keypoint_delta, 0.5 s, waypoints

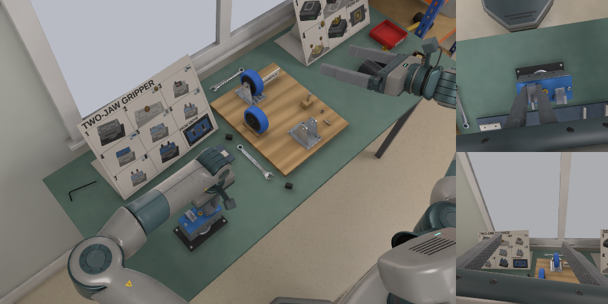R 300 697 704, -75 30 59, 66 24 72, 128. L -7 1091 487, -2 100 2, -75 0 -66, 18. Base. Camera 1212, 4 85 53, 100 -4 0

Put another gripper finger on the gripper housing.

R500500500500500500500500500 L500501499488500492510500512 B500500500
